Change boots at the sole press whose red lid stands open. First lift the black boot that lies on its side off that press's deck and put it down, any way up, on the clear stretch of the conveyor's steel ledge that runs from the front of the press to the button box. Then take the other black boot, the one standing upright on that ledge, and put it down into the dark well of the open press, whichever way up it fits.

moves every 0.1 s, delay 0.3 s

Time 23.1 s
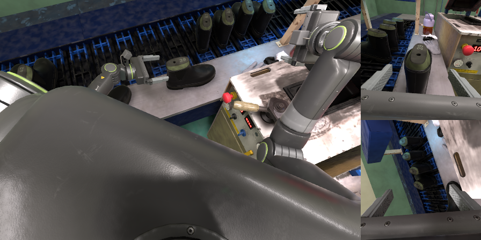C568 R583596355504564577497577436110e567618268 L484657374590527534535500406110e415623286

hold
hold
L501499500
L501499500
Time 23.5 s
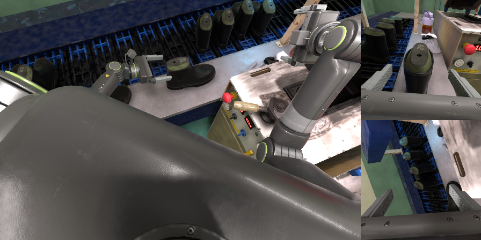C568 R583596354504564577497577436110e567618268 L486658375590527534535500406110e416624288

hold
hold
hold
L500499499
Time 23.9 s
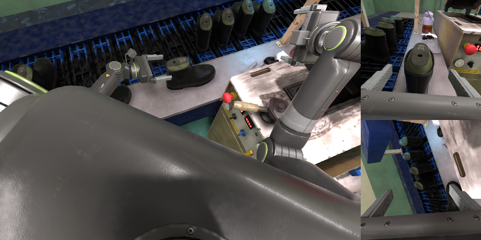C568 R583596355504564577497577436110e567618268 L486658375590528534535500406110e417624288

L505506501501500498500
L513518504502500496500
L518525506502501495500
L518523507502501495500
L516518505501500496500
